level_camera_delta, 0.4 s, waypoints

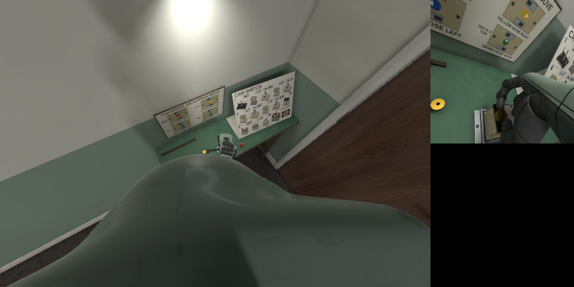R 49 893 431, 0 100 3, 9 -3 100, 1, tips 10 42 129, 36 70 130, 8 54 84, -13 50 74. Camera 965, 0 89 45, 100 0 0

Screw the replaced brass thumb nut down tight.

R500500500500500500499t508505497i494495497m500500500r500500499
